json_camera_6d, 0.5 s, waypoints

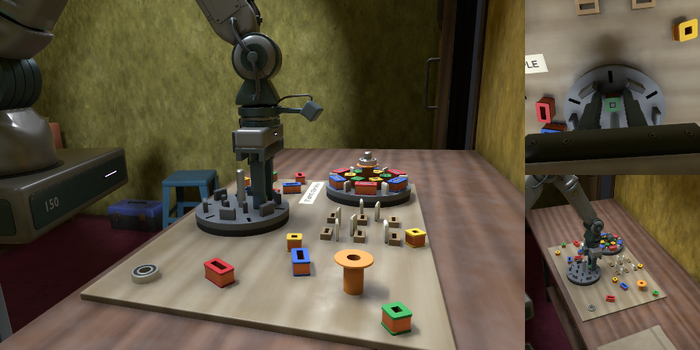R 1 37 631, 4 97 25, -31 25 -92, 30. Camera 1042, -5 -97 -25
{"arm": {"position": [0.001, 0.037, 0.631], "rotation": [0.950, 0.041, -0.311, -0.311, 0.246, -0.918], "gripper": 0.030}}

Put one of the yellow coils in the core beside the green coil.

{"arm": {"position": [0.001, 0.021, 0.627], "rotation": [0.950, 0.041, -0.311, -0.311, 0.246, -0.918], "gripper": 0.024}}
